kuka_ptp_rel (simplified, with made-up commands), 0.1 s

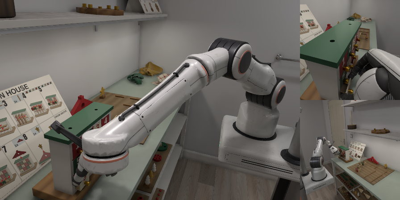R joints -60 58 57 -76 110 135, 561 481 955, 50 -1 -86, -1 -100 0, 29, tips 21 32 177, 21 100 178, 9 64 89, -15 61 80, -31 60 72. Torso joints 568. Base. Camera 232 948 1427, 27 -88 -38, -94 -32 7

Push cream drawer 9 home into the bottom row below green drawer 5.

PTP_REL {A1 -0.25, A2 -0.37, A3 0.77, A4 0.22, A5 -0.23, A6 0.54}
GRIP(33.7)
SET_thumb({thumb_x 0.0, thumb_y -4.2, thumb_z 0.1})
SET_index({index_x -0.1, index_y 5.0, index_z 0.1})
SET_middle({middle_x 0.0, middle_y -1.0, middle_z 3.1})
SET_ring({ring_x -0.1, ring_y -0.8, ring_z 2.0})
SET_little({little_x -0.7, little_y -0.9, little_z 2.0})
